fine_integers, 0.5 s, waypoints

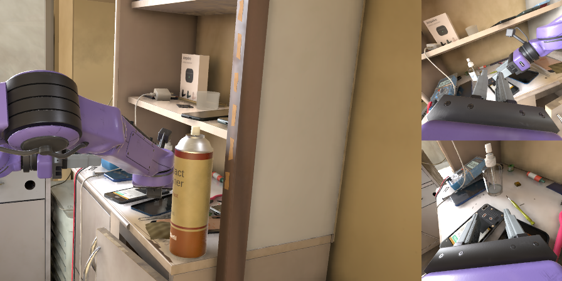R 669 26 29, 40 80 -44, 89 -45 0, 52. L 527 57 99, 98 -18 0, -15 -85 -50, 21. Camera 237 -937 350, 50 84 -19, 86 -50 7
66929,2600,2934,-19376,-11968,-12121,5217,52739,5729,9923,-19397,7076,-20341,2101

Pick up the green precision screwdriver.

72588,1904,2944,-19387,-11953,-12163,5217,52744,5734,9901,-19398,7075,-20343,2101
